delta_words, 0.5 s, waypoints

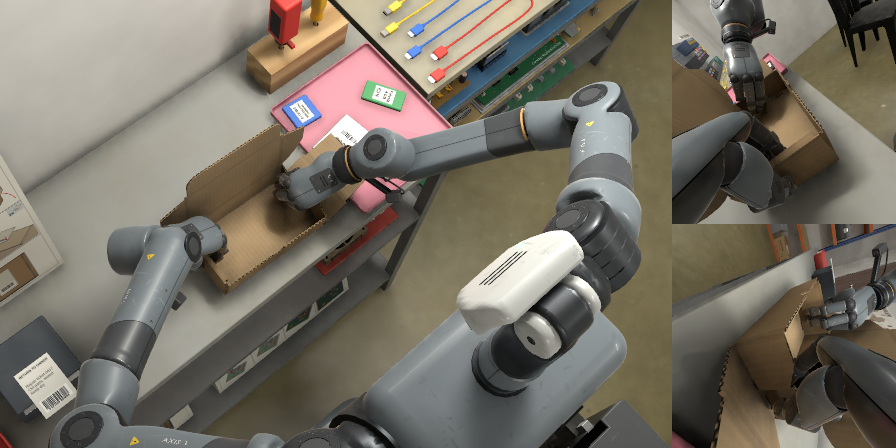R 88 1518 711, -37 81 44, -76 0 -65, 0, tips 14 41 123, 24 55 125, 6 53 124, -14 43 56. L -58 1510 563, 1 100 2, -76 2 -65, 5, tips 17 -38 122, 25 -58 124, 6 -59 123, -14 -43 56. Camera 1544, 10 92 39, 99 -11 0

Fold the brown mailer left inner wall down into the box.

R down 5 away 1 tipaway 0 open 1t504526488i499485494m500487493r500500500 L left 1 down 12 tipnear 1 close 5t501494498i500504499m500502500r500500500
